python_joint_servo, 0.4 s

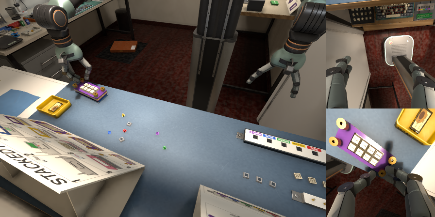R joints -12 44 94 44 -81 62, 363 -468 56, 0 0 -100, 51 -86 0, 20, tips 0 -19 146, 12 18 146, -12 17 146. L joints -46 12 132 9 -85 90, 173 262 62, -1 -1 -100, -13 -99 1, 126, tips 0 75 145, 12 -74 147, -12 -74 147. Torso joints 902. Base. Camera 749 74 471, -61 -27 -75, -37 93 -3
right.servo_j([-0.203, 0.774, 1.636, 0.767, -1.413, 1.084])
right.gripper.move(0.020)
right.move_thumb(0.000, -0.019, 0.146)
right.move_index(0.012, 0.018, 0.146)
right.move_middle(-0.012, 0.017, 0.146)
left.servo_j([-0.806, 0.206, 2.302, 0.151, -1.492, 1.576])
left.gripper.move(0.126)
left.move_thumb(0.000, 0.075, 0.145)
left.move_index(0.012, -0.074, 0.147)
left.move_middle(-0.012, -0.074, 0.147)
torso.move(0.902)
base.move(0.000, 0.000, 0.000)

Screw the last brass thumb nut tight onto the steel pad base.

right.servo_j([-0.206, 0.780, 1.630, 0.775, -1.407, 0.147])
right.move_index(0.012, 0.019, 0.146)
right.move_middle(-0.012, 0.018, 0.146)
